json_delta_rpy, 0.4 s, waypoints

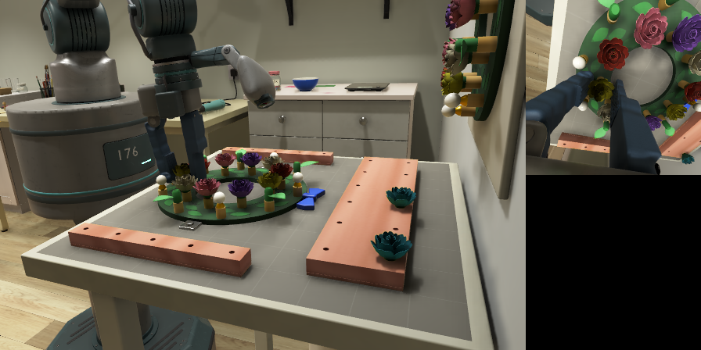R 524 -173 835, 9 2 -100, 96 27 9, 32. Camera 942 -617 1024, -52 80 -31, 84 53 -5

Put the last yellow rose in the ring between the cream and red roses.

{"arm": {"position": {"x": 0.4, "y": 0.3, "z": 0.1}, "grip": 0.48}}
